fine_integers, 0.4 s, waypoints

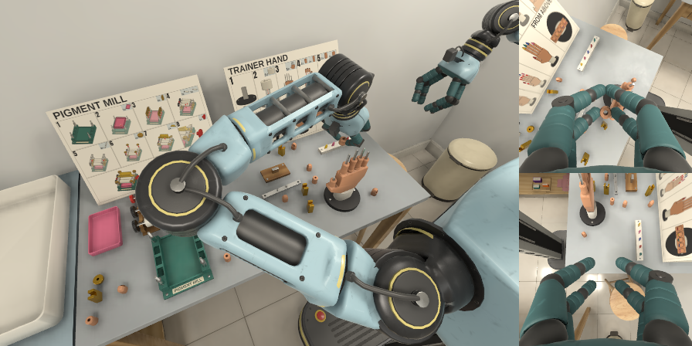R 404 -242 237, 1 50 -87, 100 -2 0, 26, tips 18 -21 131, 19 21 131, -19 21 131, -19 -21 131. L 390 33 252, 22 -45 -86, -91 -41 -2, 0, tips 19 6 130, 19 -7 130, -19 -14 131, -19 15 131. Base. Camera 60 401 676, 57 -23 -79, -41 -91 -3
40353,-24186,23708,-19491,-19105,-5196,2633,1844,-2128,13125,1857,2125,13082,-1857,2133,13106,-1857,-2118,13106,39020,3300,25167,23445,-15272,6444,0,1857,647,13043,1857,-674,13030,-1857,-1449,13128,-1857,1503,13134,0,0,0

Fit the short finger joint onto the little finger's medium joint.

40355,-24187,23691,-19488,-19103,-5201,2574,1844,-2115,13136,1857,2131,13077,-1857,2114,13121,-1857,-2141,13116,35462,-3321,24667,19179,-19253,5347,43,1857,417,12944,1857,-348,12876,-1857,-853,12929,-1857,868,12901,48,-59,4
